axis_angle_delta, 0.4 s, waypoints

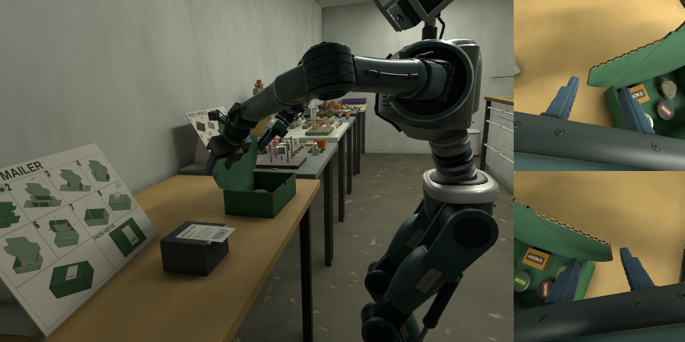R 579 -113 166, 61 33 -72, 46 -89 -1, 55. L 588 229 168, 58 -37 -73, -53 -85 1, 55. Base. Camera 142 1129 393, 33 -91 -24, -94 -33 -6

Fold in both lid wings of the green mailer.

right position: -1.4 2.3 0.1; rotation: 0.24 0.04 0.97 0.1; gripper: 4.8
left position: -1.5 -2.2 0.1; rotation: 0.36 -0.67 0.65 0.1; gripper: 4.8
base: 0.0 0.0 0.0
